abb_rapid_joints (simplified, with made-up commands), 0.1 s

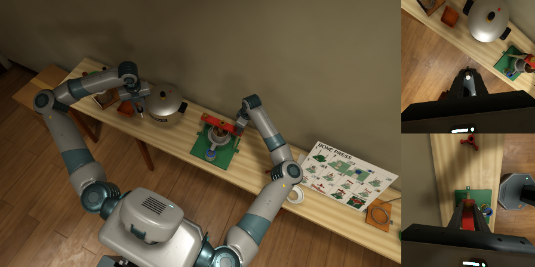R joints 84 18 -78 73 81 -97 -29, 715 -88 255, 0 0 -100, -99 13 0, 28. L joints 105 65 -84 115 105 -105 -82, 501 379 410, 0 0 -100, 71 -71 0, 27. Torso joints 781. Base. Camera 44 -126 1411, 42 17 -89, 45 -89 5
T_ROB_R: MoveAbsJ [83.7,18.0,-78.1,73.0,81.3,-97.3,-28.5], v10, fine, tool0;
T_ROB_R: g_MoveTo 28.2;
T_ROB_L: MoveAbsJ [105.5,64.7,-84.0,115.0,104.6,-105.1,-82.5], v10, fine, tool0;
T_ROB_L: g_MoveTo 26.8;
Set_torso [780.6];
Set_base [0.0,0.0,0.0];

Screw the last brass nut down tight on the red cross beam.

T_ROB_R: MoveAbsJ [82.9,17.5,-76.5,72.3,80.0,-98.9,7.8], v80, fine, tool0;
T_ROB_R: g_MoveTo 22.2;
T_ROB_L: g_MoveTo 19.9;
Set_base [0.1,-0.1,0.0];
